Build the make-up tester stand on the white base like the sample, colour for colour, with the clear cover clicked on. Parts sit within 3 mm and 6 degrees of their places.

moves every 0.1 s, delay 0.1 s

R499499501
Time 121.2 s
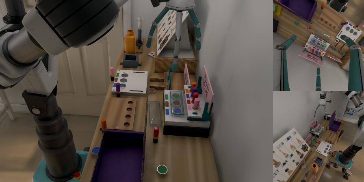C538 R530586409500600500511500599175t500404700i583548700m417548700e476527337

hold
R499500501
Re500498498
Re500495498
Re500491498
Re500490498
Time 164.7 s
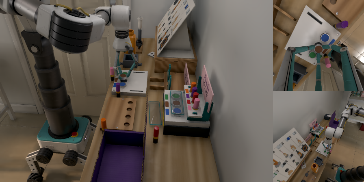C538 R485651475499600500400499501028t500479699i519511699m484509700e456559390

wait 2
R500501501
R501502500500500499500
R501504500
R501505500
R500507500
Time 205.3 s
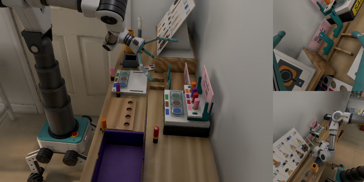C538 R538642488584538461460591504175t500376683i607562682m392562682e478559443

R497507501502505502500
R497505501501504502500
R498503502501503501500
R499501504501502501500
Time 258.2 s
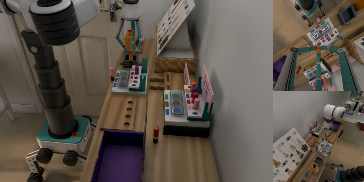C538 R495611464499600500594501533013t500488698i511507699m488507699e450549383

R517516553e531507540
R513529543
R509540533
R505544522
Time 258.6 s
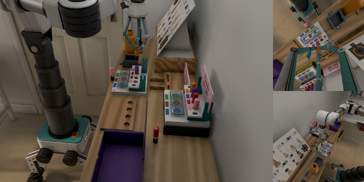C538 R501617481499600500594501533013t500488698i511507699m488507699e462551397

R502541513
R501529506
R499516503
hold
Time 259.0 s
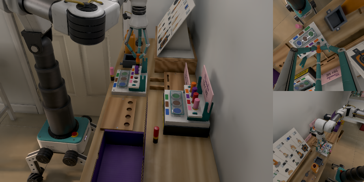C538 R503629485499600500594501533013t500488698i511507699m488507699e464559402

hold
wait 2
R499500501
R498501501499500499500
R497502501
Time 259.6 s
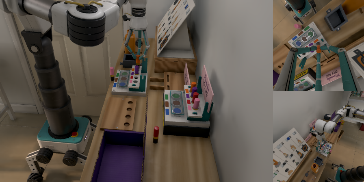C538 R503631485500600501594500533013t500488698i511507699m488507699e464560402

R497503501
R498507501
R498511501499500500500
R499514501
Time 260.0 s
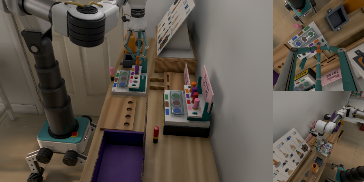C538 R502632485500600500594500533013t500488698i511507699m488507699e464560402

R499516502
R499516501
R499515501
R499512501
